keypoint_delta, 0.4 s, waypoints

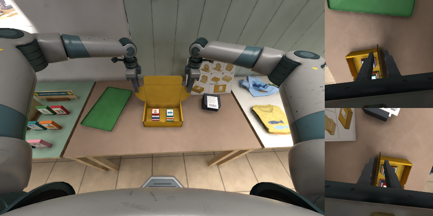R 168 513 544, 0 100 2, 0 2 -100, 30. L -163 513 544, 0 100 2, 0 -2 100, 30. Base. Head 0 53. Camera 1547, 0 80 60, 100 0 0

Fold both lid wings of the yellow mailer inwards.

R499501499501500470500499530 L500502500499500470501498530 B500500500 E501500
